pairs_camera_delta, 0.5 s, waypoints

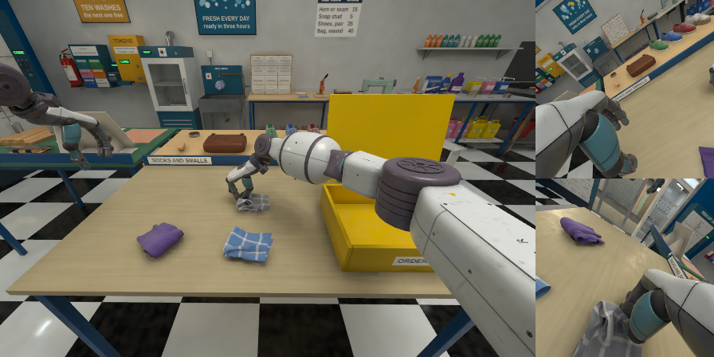R -110 79 826, 0 85 53, -98 -9 15, 0, tips 21 42 153, 33 59 154, 10 60 154. L -522 -63 610, 0 85 52, 0 52 -85, 60, tips 21 -18 153, 34 -98 154, 9 -99 154. Base. Head 0 32. Camera 519, 0 -85 -52

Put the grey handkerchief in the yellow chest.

R: position x=+12 y=-51 z=-34 rotation rx=+0.0 ry=+3.5 rz=+2.0 thumb thumb_x=+3 thumb_y=+23 thumb_z=-8 index index_x=-3 index_y=-9 index_z=-4 middle middle_x=-3 middle_y=-10 middle_z=-5 | L: position x=+0 y=+0 z=+1 grip=+1 thumb thumb_x=+0 thumb_y=+0 thumb_z=+0 index index_x=+0 index_y=+0 index_z=+0 middle middle_x=+0 middle_y=+0 middle_z=+0 | base forward=+0 left=+0 turn_left=+0.0 | head pan=-0.1 tilt=+0.0
